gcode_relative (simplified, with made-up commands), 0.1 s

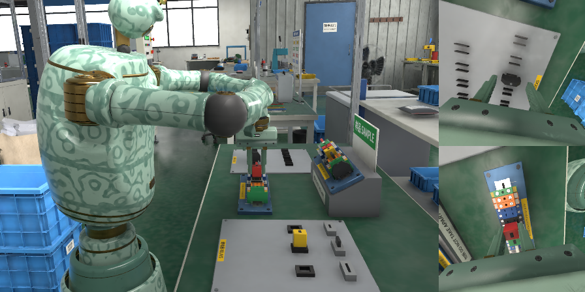R 473 -26 79, 0 0 -100, -100 1 0, 26. L 472 293 59, -1 0 -100, -100 1 1, 62. Base. Camera 445 -1066 427, -7 96 -26, 100 7 -3

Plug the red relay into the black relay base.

T1 G91 G1 X0.5 Y0.1 Z-2.7 A0.0 B0.0 C0.0 S15.8
